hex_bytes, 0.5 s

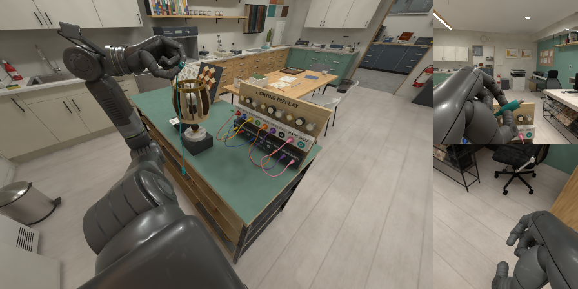R 693 490 -50, 14 85 50, 83 18 -53, 15, tips 17 26 106, 17 68 108, 6 44 74, -10 40 66, -22 39 60. L -85 93 408, 86 49 -18, -48 61 -63, 1, tips 20 -35 106, 19 -56 108, 6 -45 62, -10 -43 55, -22 -42 51. Base. Head 52 40. Camera 614, 0 65 76, 100 1 0

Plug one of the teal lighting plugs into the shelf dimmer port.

7E87DE7D07FE8077FED7E80080080080080080080080080080080080080080080080F8307C8800800800FE77F38097FE80080080080080080080080080080080080088D7F683B800800
